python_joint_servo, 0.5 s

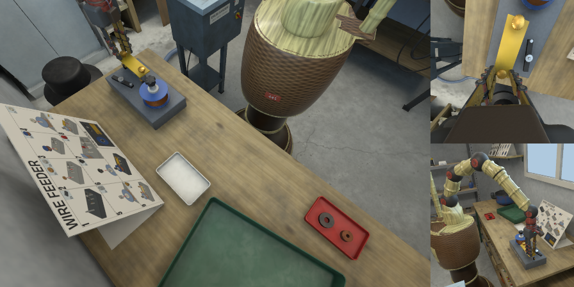R joints 65 31 32 76 0 41 -155, 307 -583 894, 0 -1 -100, 100 0 0, 34. Torso joints 268. Camera 748 3 1438, -40 -17 -90, -43 90 2
arm.servo_j([1.128, 0.541, 0.554, 1.320, -0.002, 0.713, -2.699])
arm.gripper.move(0.034)
torso.move(0.268)

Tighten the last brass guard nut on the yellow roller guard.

arm.servo_j([1.129, 0.541, 0.554, 1.320, 0.001, 0.712, -2.716])
arm.gripper.move(0.014)
